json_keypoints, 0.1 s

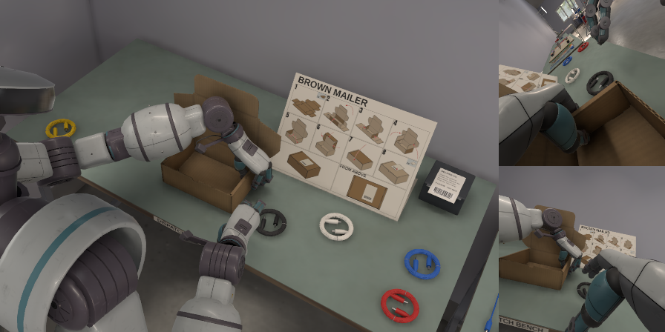R 527 -181 904, 36 36 -86, 93 -11 35, 118, tips 21 -11 152, 30 127 154, 6 127 155. L 748 -107 825, 14 0 -99, -6 100 -1, 3, tips 21 -38 153, 30 -61 154, 7 -62 154. Base. Camera -229 -644 2053, 60 34 -72, 53 -85 3
{"right": {"points": [483.1, -224.1, 1007.2, 462.5, -173.3, 880.2, 590.8, -188.7, 927.9], "thumb": [21.1, -11.3, 152.4], "index": [29.6, 127.3, 154.2], "middle": [5.7, 126.6, 154.7]}, "left": {"points": [731.5, -106.6, 944.1, 747.7, -95.3, 825.2, 749.2, -118.2, 825.4], "thumb": [20.7, -37.9, 153.1], "index": [29.7, -60.6, 154.2], "middle": [7.5, -61.9, 153.7]}, "base": [0.0, 0.0, 0.000]}

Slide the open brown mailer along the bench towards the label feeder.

{"right": {"points": [482.0, -223.1, 1007.6, 461.6, -172.3, 880.6, 589.7, -187.7, 928.3], "thumb": [21.1, -11.5, 153.1], "index": [29.5, 127.4, 154.8], "middle": [5.8, 126.9, 154.7]}, "left": {"points": [730.5, -105.4, 943.2, 747.0, -95.6, 824.3, 748.3, -115.6, 824.5], "thumb": [26.0, -75.3, 137.9], "index": [28.2, -35.9, 142.0], "middle": [6.5, -50.3, 147.3]}, "base": [10.9, -17.4, 0.000]}
